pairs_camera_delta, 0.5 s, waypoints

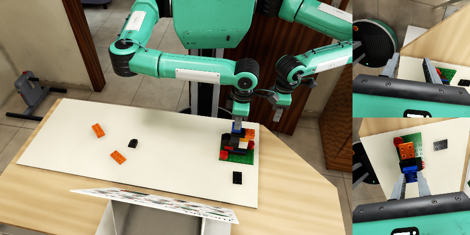R 209 18 921, 5 68 73, -21 72 -66, 25. L 383 -18 1038, 4 68 73, -20 72 -66, 52. Base. Camera 877, -5 -68 -73

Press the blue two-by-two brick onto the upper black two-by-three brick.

R: position x=+0 y=+4 z=+7 rotation rx=+0.1 ry=-0.2 rz=-0.6 grip=-25 | L: position x=+0 y=+0 z=+1 rotation rx=+0.5 ry=+0.1 rz=-0.2 | base forward=+0 left=+0 turn_left=+0.0
